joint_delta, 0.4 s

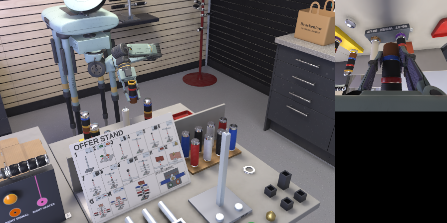R joints -66 101 63 123 97 83 128, 732 -1 172, 62 -7 -78, 14 99 3, 38. Torso joints 528. Base. Camera 2056 -602 918, -74 45 -50, 52 85 -1

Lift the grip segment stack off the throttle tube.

R400397568546550431630494
